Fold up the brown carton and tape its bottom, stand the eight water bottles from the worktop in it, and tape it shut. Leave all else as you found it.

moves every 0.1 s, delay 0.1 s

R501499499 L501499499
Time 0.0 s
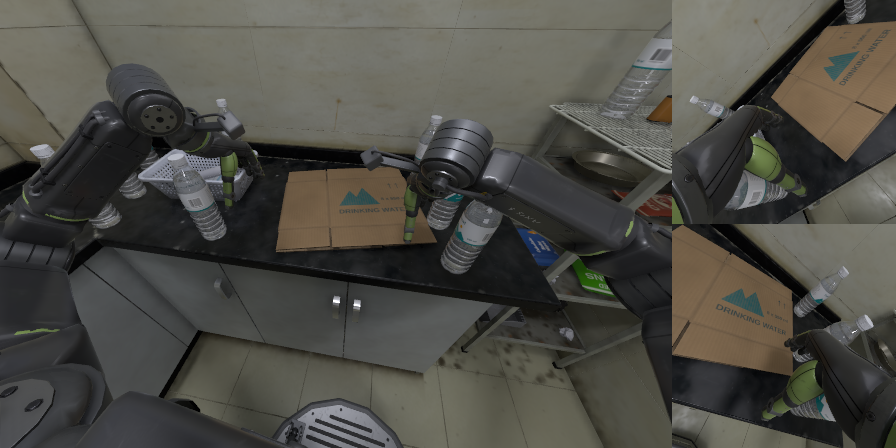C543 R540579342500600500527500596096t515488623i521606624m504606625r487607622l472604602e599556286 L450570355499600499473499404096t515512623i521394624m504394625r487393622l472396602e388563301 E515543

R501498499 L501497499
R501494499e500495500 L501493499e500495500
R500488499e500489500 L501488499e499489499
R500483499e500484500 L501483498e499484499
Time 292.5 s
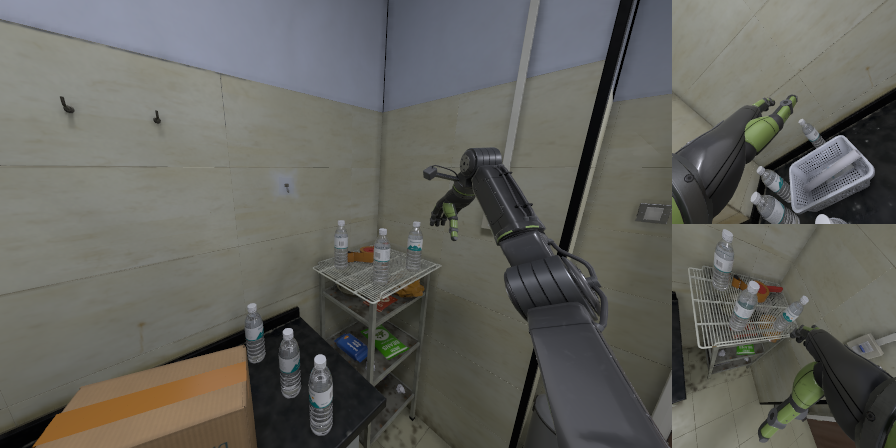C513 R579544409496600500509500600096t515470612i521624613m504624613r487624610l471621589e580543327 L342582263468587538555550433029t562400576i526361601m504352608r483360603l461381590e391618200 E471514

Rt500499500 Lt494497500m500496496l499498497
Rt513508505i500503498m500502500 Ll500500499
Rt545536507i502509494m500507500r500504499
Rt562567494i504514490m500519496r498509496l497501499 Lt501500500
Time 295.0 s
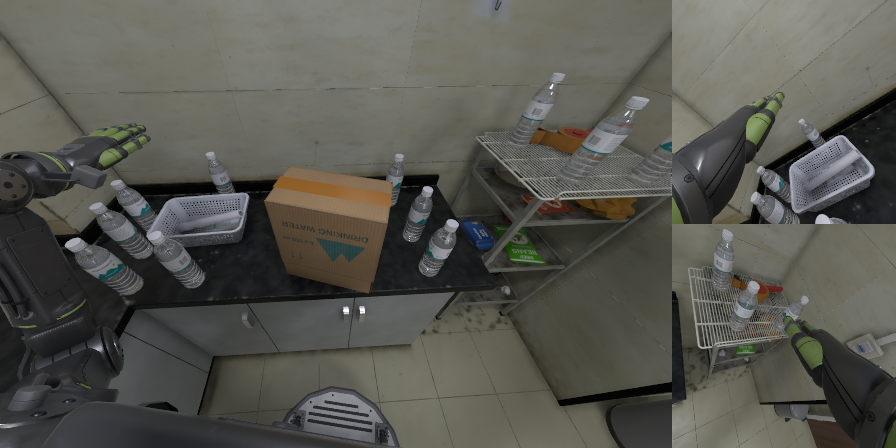C546 R671532329497600503567500575030t556604574i527644597m504653602r482644598l460623585e623532263 L394570354498587550504550413029t555396574i527356597m504347602r482355597l460378585e395605274 E507546

R468500516505500507500 L486491513499509489500
R457502521507501509500 L485491516499512484500
R449506523508501511500 L492494514498513481500
R446509521508501512500 L502499510497513480500
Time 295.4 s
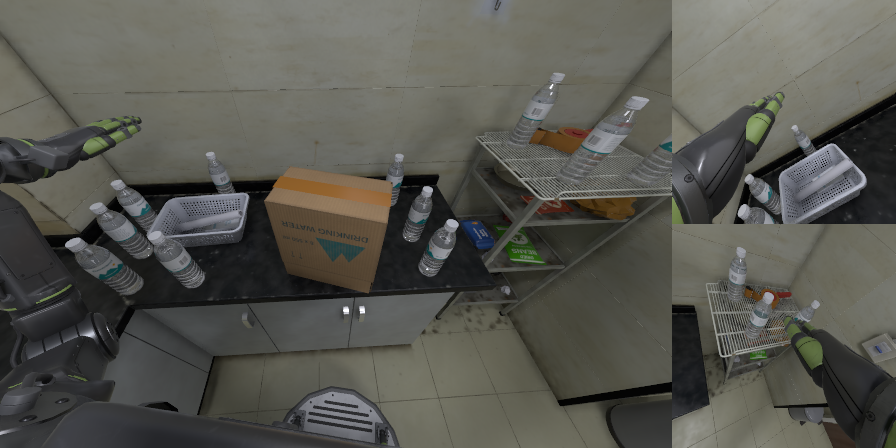C546 R656533338486598511567501574030t556604574i527644597m504653602r482644598l460623585e624538265 L389566360522586547500548412029t555396574i527356597m504347602r482355597l460378585e393599281 E507547

R446512517508501513500e505521497 L513505505496511479500
R445514515509501513500 L521510500494509478500
R444517512509501514500 L528514496493508478500
R444518510509501514500 L532517493492507478500
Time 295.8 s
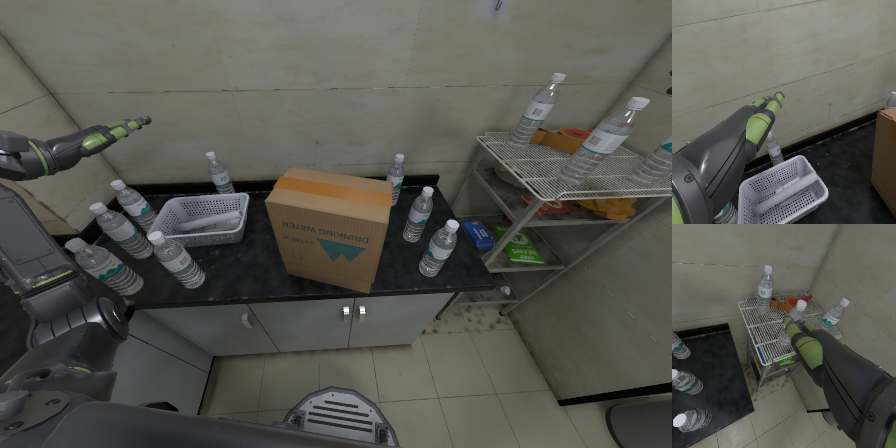C546 R632539347470592524568503573030t556604574i527644597m504653602r482644598l460623585e626548263 L397569362555576534500541409029t555396574i527356597m504347602r482355597l460378585e398601284 E507546

R444519509509501513500 L536520491491505477500
R444521507509500513500 L538522489490504477500e531527497
R444523504509500514500e504519489 L542525488489503478500e536529494
R445524501509501514500 L545527487489502479500
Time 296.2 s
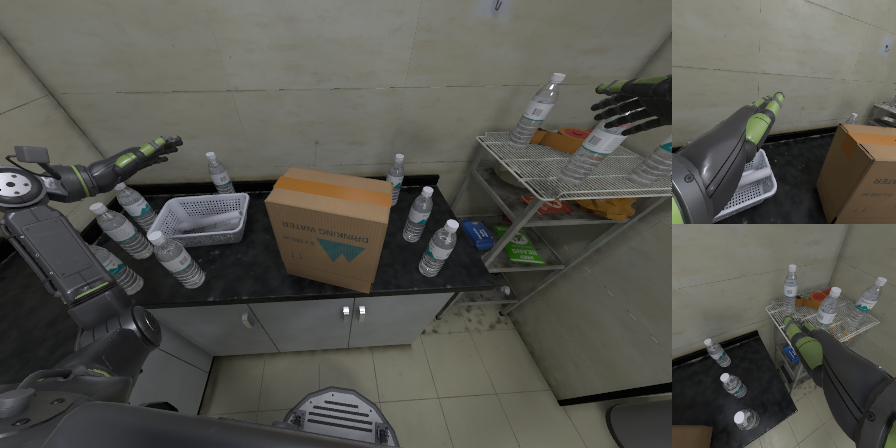C546 R607547351454581536568506573030t556604574i527644597m504653602r482644598l460623585e628558259 L414578357580557520505527404029t555396574i527356597m504347602r482355597l460378585e411612282 E507547

R446525498509501514500 L547529486488501479500
R446527497509501513500 L548530486488501479500
R446528495509501513500 L549532487488500481500e538526468
R446530492508501513500 L549533488489499483500e523522455
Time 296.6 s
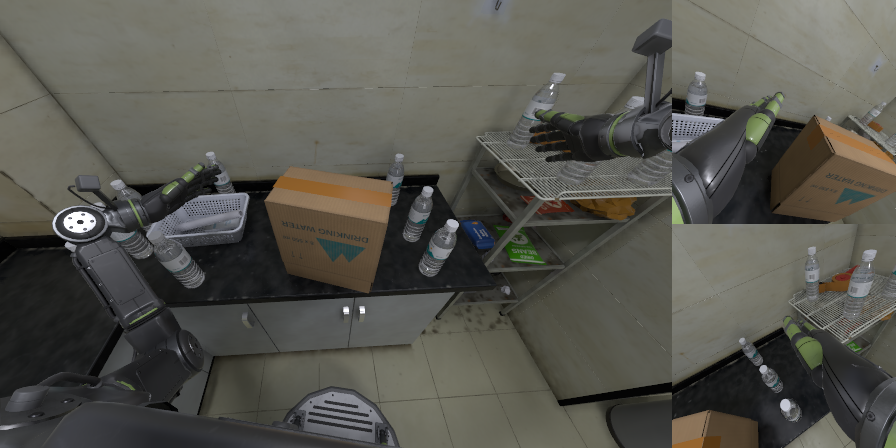C546 R582558352441565547568509573030t556604574i527644597m504653602r482644598l460623585e628566255 L436590352594532511509507401029t555396574i527356597m504347602r482355597l460378585e429625272 E507547

R448531489508501513500 L548533488490498485500e508517447
R448533487509501513500 L546531488490498486500e501511449
R450534485509501513500 L538525490492499488500e497506461
R451536483508501513500 L528519493494499491500e495502472
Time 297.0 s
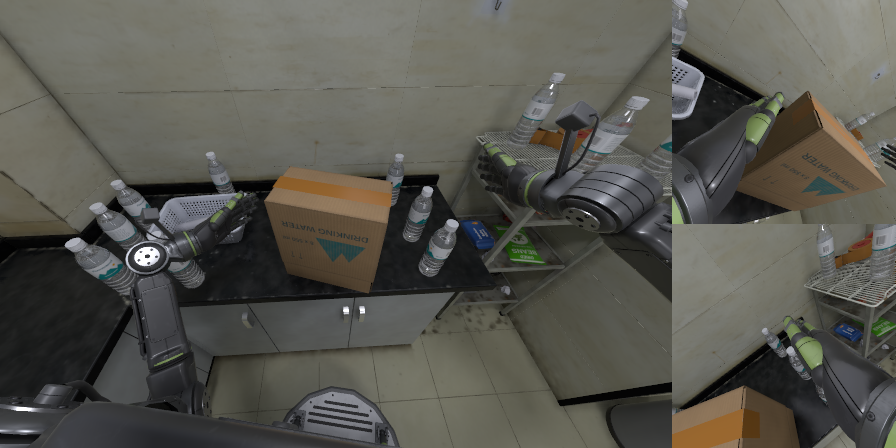C546 R559572348431546555567512574030t556604574i527644597m504653602r482644598l460623585e625579254 L457603347599513510511489401029t555396574i527356597m504347602r482355597l460378585e430630251 E507546

R453537481508501512500 L515511496e493499484
R454537479508501511500 L505503498499500498500e492498493
R457538477508501511500 L500500499
R460540475508501511500
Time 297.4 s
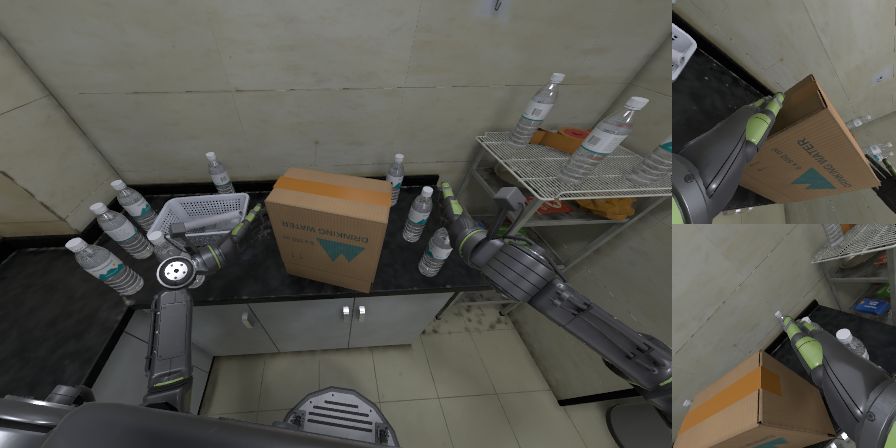C546 R539588340425526560565514575030t556604574i527644597m504653602r482644598l460623585e614601250 L462607346599506510511484402029t555396574i527356597m504347602r482355597l460378585e428630247 E507546

R464539473507501509500e464548464
R469536474506502508500e465538462
R477528480504501506500e468529463
R485519486503500504500e473521468
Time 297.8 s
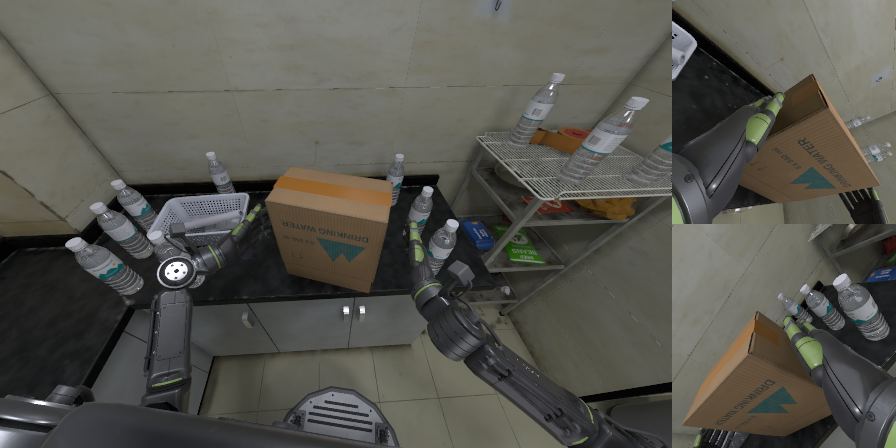C546 R524604330423510563564516575030t556604574i527644597m504653602r482644598l460623585e599618234 L462607346599506510511484402029t555396574i527356597m504347602r482355597l460378585e428630247 E507547

R493510493e484511481
Re495503494
hold
hold
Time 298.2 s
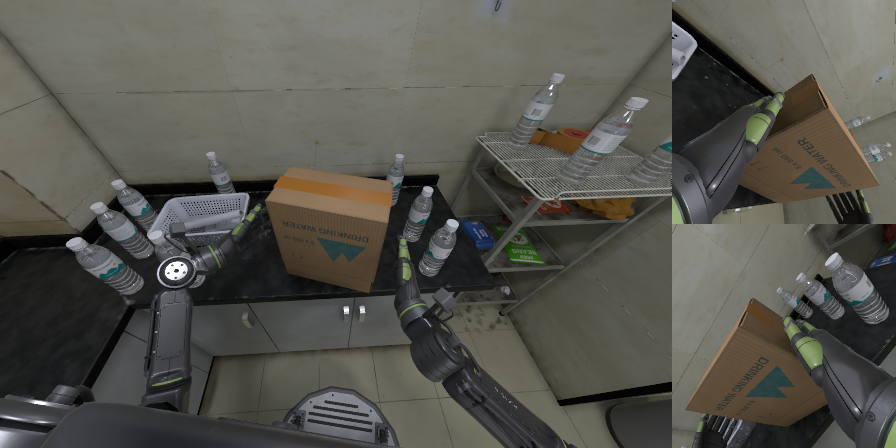C546 R521607328423507563564516576030t556604574i527644597m504653602r482644598l460623585e595621229 L463607346599506510511484402029t555396574i527356597m504347602r482355597l460378585e428630247 E507547

hold
hold
R501499500
R502499501 L501499499
hold
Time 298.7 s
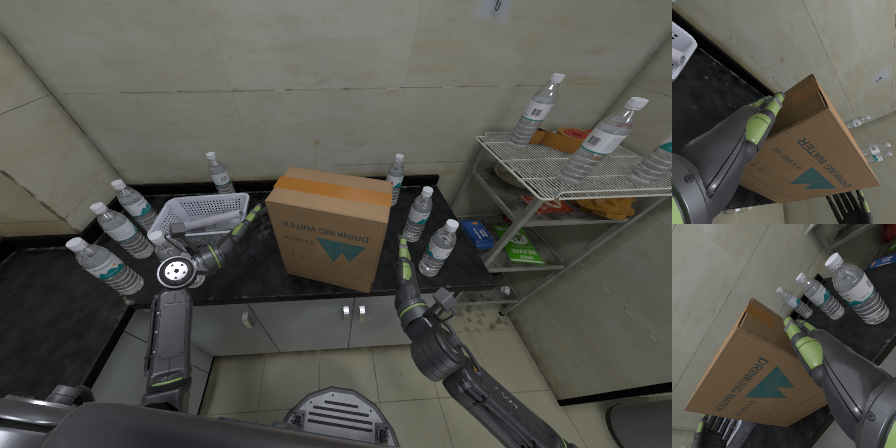C546 R522607328423507563564516576030t556604574i527644597m504653602r482644598l460623585e595621230 L463607346599506510511484402029t555396574i527356597m504347602r482355597l460378585e428630247 E507547

L501499500
hold
hold
R500502502 L502501500500499501500e498500498
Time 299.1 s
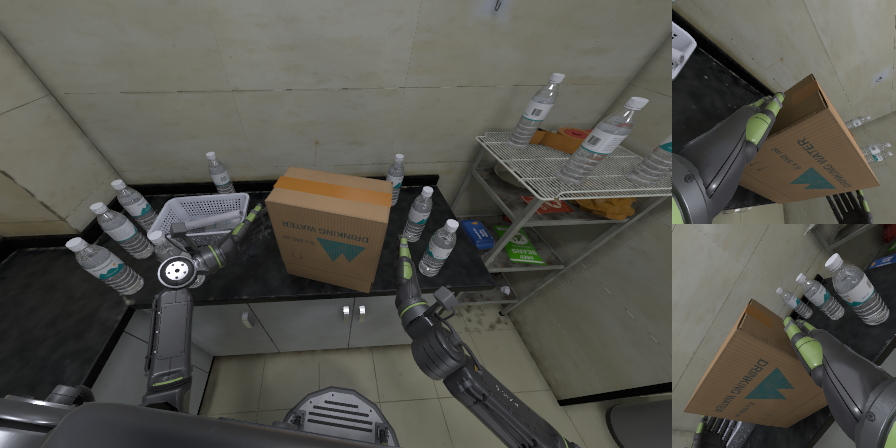C546 R522607328423507563564516575030t556604574i527644597m504653602r482644598l460623585e595621230 L463607346599506510511484402029t555396574i527356597m504347602r482355597l460378585e428630247 E507547

R499505506500499500500 L504504502e495499497
R498508510 L507508504500498500500e494499496
R496510512500498500500e493504505 L509510505500497500500e499500496
R494508511e489506503 L510509503e502501497
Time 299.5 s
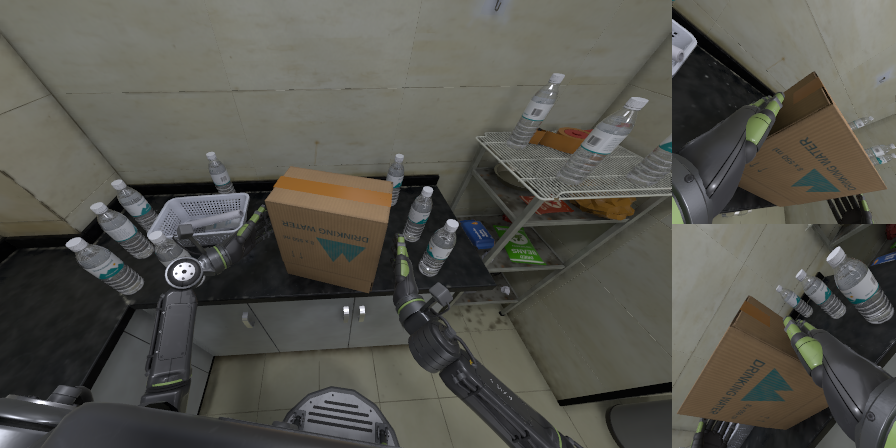C546 R521611332422507562562516577030t556604574i527644597m504653602r482644598l460623585e594622231 L466611348599507513514484402029t555396574i527356597m504347602r482355597l460378585e427630246 E507547

R492504508501499500500e487506503 L511505500500499500500e501500497
R491501505e488506503 L511501498e498499496
R490500502 L510499497e496499497
R490499501 L510499497e499500497
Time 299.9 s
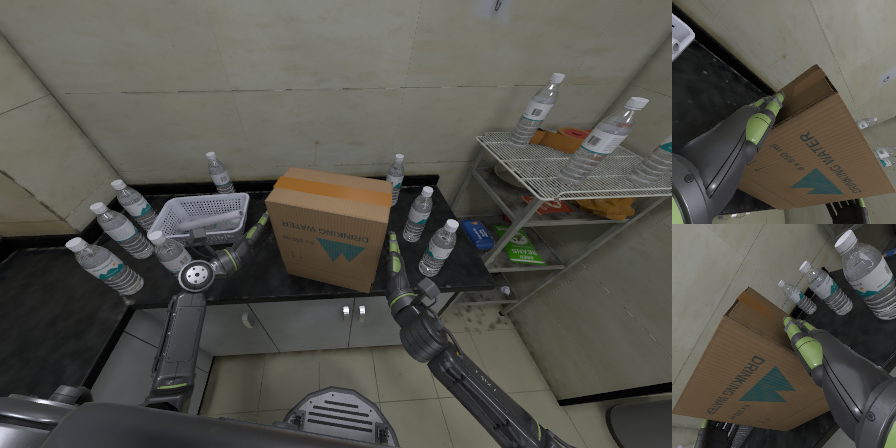C546 R517613335421507561561515577030t556604574i527644597m504653602r482644598l460623585e588624233 L470612347599507514515484402029t555396574i527356597m504347602r482355597l460378585e426630244 E507546

R491499501 L509499497
R493499501i500500499m500501499 L508499497i500499499
R494499501500499501500i500499501 L507499497i500499499r500500501
R495499500i500498502m500499501l500499501 L506499497r500501502
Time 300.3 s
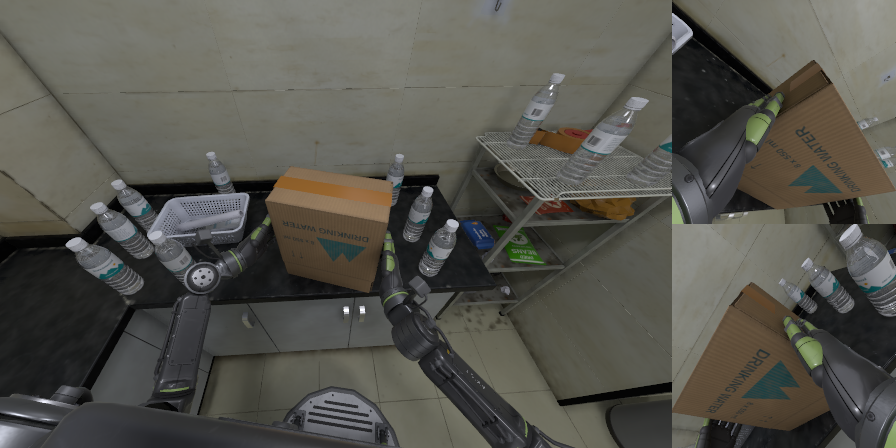C546 R515613336422507563563515576032t556604574i527646594m504657598r482647595l460623584e585626234 L472612347598508516517484403032t555396574i527354594m504344599r482353595l460377584e427630243 E507547

Rt499500500r501497503 Li500501501m501504504l499500500
Ri500497504m500497503r501497504 L505499498t501501501i500502502m501504505r500503504
Rm500497503r501497504l500500501 Ll500501502
R495498499500497501500t500500501i500497504m500497503r500496504 Li500503503l500501502
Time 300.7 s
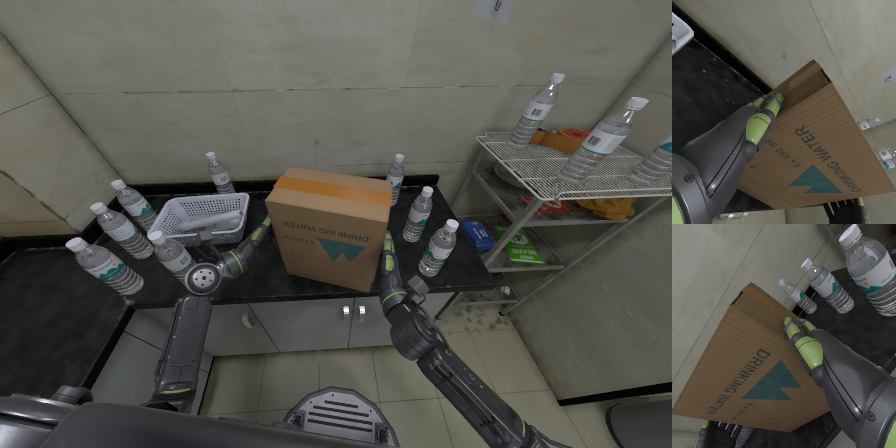C546 R515613336423507563563515576031t555604574i527645595m504655600r482646596l460623585e585626234 L472613347598508516518484403032t555396574i527354594m504344599r482353595l460376584e427630243 E507547

R495497499m500498502r500496504l500499501 L505497498i500504504m500506506r500504505
R496494499m500496503r500496505 L505494498i500504504m500506507
R496489499499497502500m500497501l500499501 L506489498498503499500t500501501m500506507l499500500
R496484500496497503500i500497503m500496502 L507485498496503500500r500505505
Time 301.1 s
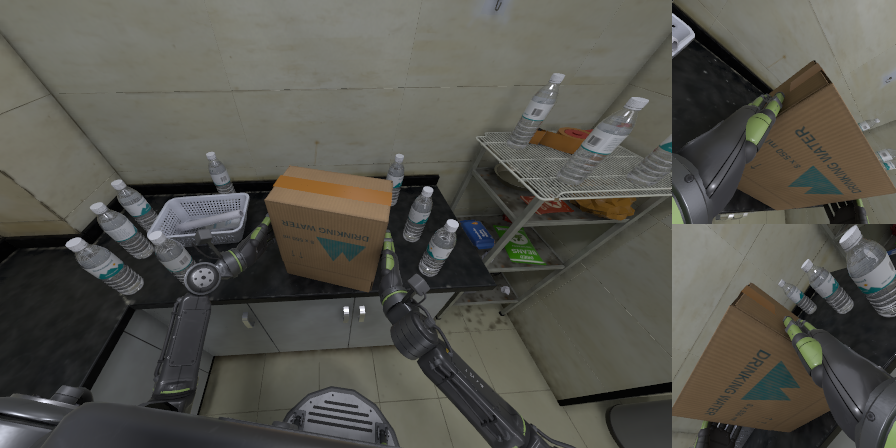C546 R515611336423508563564517575031t555604575i527645596m504655600r482646596l460623585e585626235 L472611347598508517518483403031t555396574i527356595m504345600r482354596l460377585e427630244 E507547

R498480502491496504500m500498500 L508480499491503501500m500506507l501500500
R499478505486495504500t501500500i500496504m500499499 L509478500485502502500t500500501r501504504l501500500
R499477507483494505500m500497503r501495505e516482544 L510477502481502503500m501507507
R500479508480494506500i500496505e513480545 L511479504480502504500t500500499i500502503l500501500
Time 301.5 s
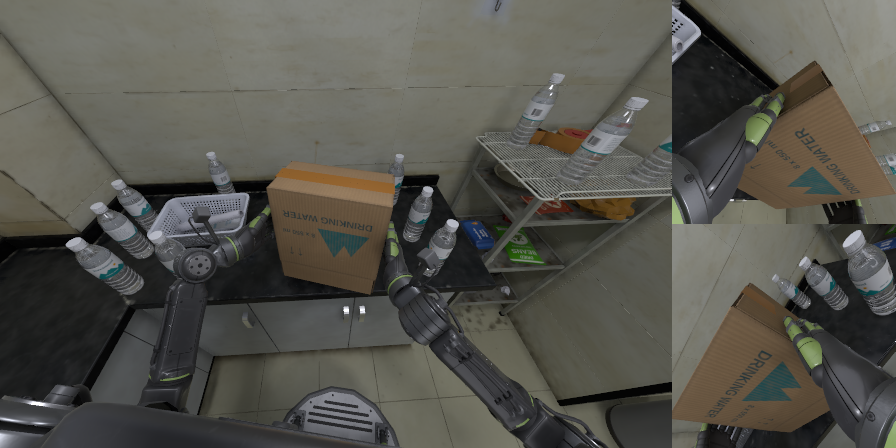C546 R517603338421516560561534571030t556604574i526644595m504654599r482646596l460623585e590621248 L473603348597516517521465409031t556396575i527356595m504345600r482354596l460376585e423628253 E507547

R500481509479494506500t501500500m500497504e508480543 L511482505479502504500
R499484509480494506500i500495505m500497504r501495506e504481539 L511485505478501503500t500500499i500503504m500507508r500505505
R499488510479495506500e502481536 L510489505478501502500i499504505
R499492510479495506500t499500500i501495505m501497505 L510493506478502502500m500508509l500499500
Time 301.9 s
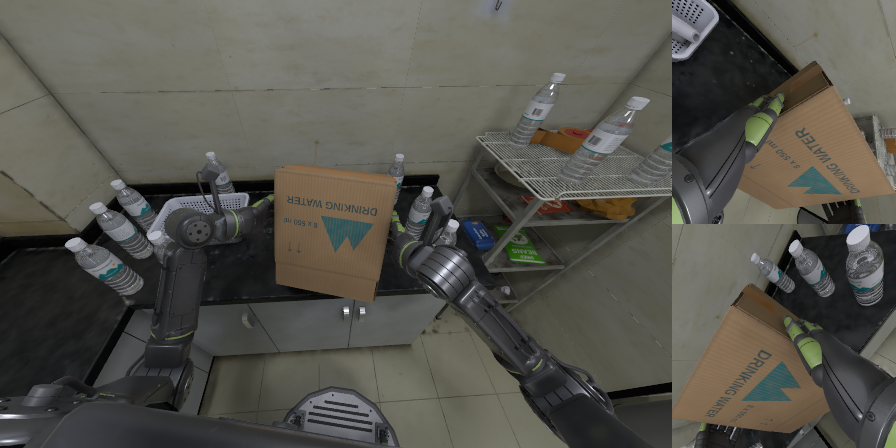C546 R519598342419528551556559557030t556604574i526644596m504654600r482646597l460623585e592613264 L475598351595528513528441424031t555396574i527356596m504345601r482354596l460377584e420622272 E507547

R499496512479495506500t500499500i501495506 L511497507478502502500l500500501
R499501513480495507500t500500501m500499502r502495506 L511502508478502502500i500504505r500505506
R498505513480495507500t499500500m500496505 L511506508478501501500e500480531
R498509513479495507500t501500500r501495505 L511509508478501501500i500504504m501509509e493477527
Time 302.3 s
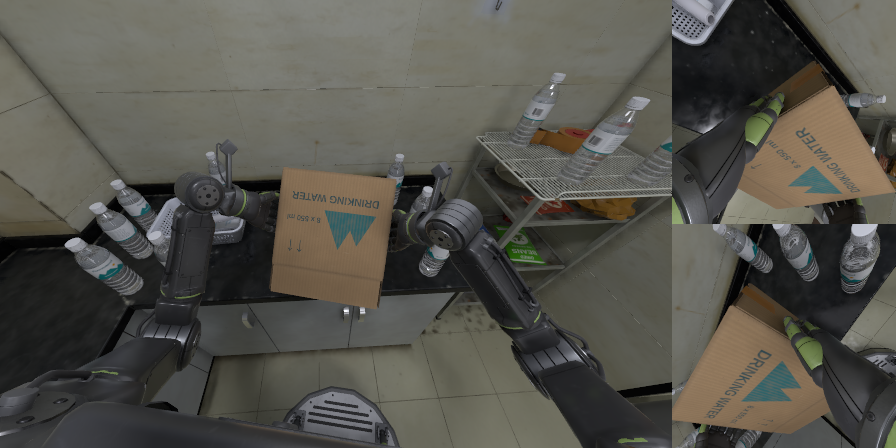C546 R521600348415537538550578537030t556604574i527644596m505654600r483646597l460623585e590607275 L477599356593537505534422448031t555396574i527356596m504346601r482354596l460377585e420613287 E507546

R497513513479495507500t499500500r501494506 L511514508477501501500i500505505r501506506e491476524
R497516513480496507500t499500501 L511518508477501500500e493477522
R497520513480496507500t499500501i500494506m500495505r501494506 L510522509478500499500m500509509e496479520
R496524513479496507500t499500501m500495506 L510524509478500499500r500505506e500480519
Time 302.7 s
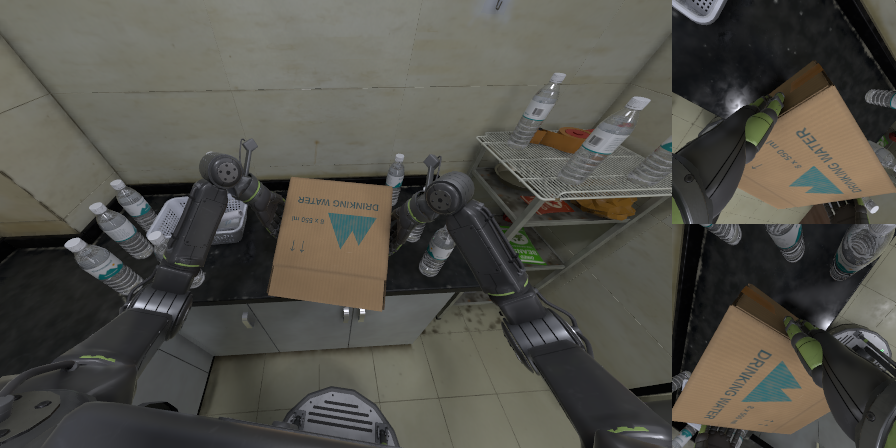C546 R523608353412542523545589511030t555604574i527644596m505654601r483645597l460623585e586602282 L478608360591542495540412476030t555396574i527356597m505346601r483355597l460377585e416603296 E507547

R495528513479497507500t500500501i500494506r501494506 L510527509478499499500r500506506e507483518
R495530513481498506500 L510529508479499498500m500509509r500505506e516489517
R495528510484498506500r501494507 L510528506482499497500i499504504
R495524506488498506500t501500499m499495505 L509524504486499497500
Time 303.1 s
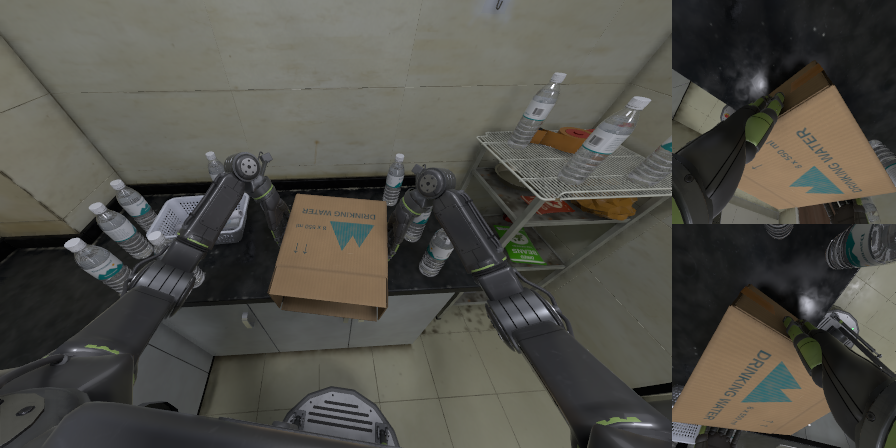C546 R524621358410543508541590485030t555604575i527643597m505654602r483645597l460623585e580598288 L478621364589542485544410504030t555396574i527357597m505347602r483355598l460377585e420597303 E507547

R496518502493499505500i499495506 L507518501492500497500r500505505
R498511500t500500499 L504511499497500496500i499504505r500504504
R504506497 L498505498i499504505m500508509r500504504
R509502495503501503500r500495505l500500499 L492502497502499496500i499503503
